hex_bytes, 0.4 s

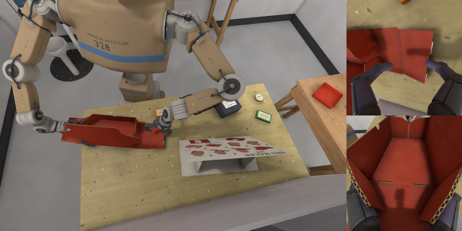R -393 876 277, 88 47 1, 1 2 -100, 126, tips 0 -87 137, 0 79 141. L -57 845 267, -36 93 -9, 93 35 -10, 68, tips 0 54 135, 0 -31 131. Base. Camera 889, 5 91 40, 100 -5 0

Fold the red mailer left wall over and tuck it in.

7F87FD7FB8107F98040008008008008008008007864CA63B95B79E848BC580079B7E2800800800800800800
